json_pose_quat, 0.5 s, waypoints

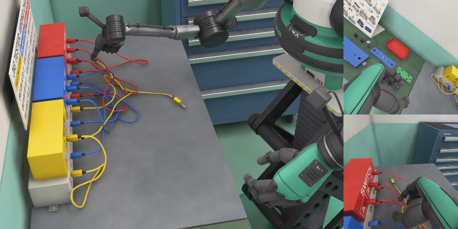R 481 -507 148, 43 -35 -83, -65 -76 -1, 13, tips 15 27 125, 15 67 125, 6 44 74, -9 40 66, -21 39 60. L 422 304 318, 14 -81 -57, -81 -42 40, 25, tips 15 -26 124, 21 -67 126, 4 -67 125, -12 -68 122, -27 -69 109. Base. Camera 805 795 939, -32 -71 -62, -90 43 -3
{"right": {"position": [0.481, -0.507, 0.148], "rotation": [0.094, 0.897, -0.331, 0.276], "gripper": 0.013, "thumb": [0.015, 0.027, 0.125], "index": [0.015, 0.067, 0.125], "middle": [0.006, 0.044, 0.074], "ring": [-0.009, 0.040, 0.066], "little": [-0.021, 0.039, 0.060]}, "left": {"position": [0.422, 0.304, 0.318], "rotation": [0.379, 0.798, -0.381, 0.271], "gripper": 0.025, "thumb": [0.015, -0.026, 0.124], "index": [0.021, -0.067, 0.126], "middle": [0.004, -0.067, 0.125], "ring": [-0.012, -0.068, 0.122], "little": [-0.027, -0.069, 0.109]}, "base": [0.000, 0.000, 0.000]}

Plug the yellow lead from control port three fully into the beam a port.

{"right": {"position": [0.408, -0.689, 0.145], "rotation": [0.128, 0.850, -0.437, 0.266], "thumb": [0.015, 0.026, 0.125], "ring": [-0.009, 0.041, 0.066]}, "left": {"gripper": 0.026, "little": [-0.027, -0.070, 0.109]}}
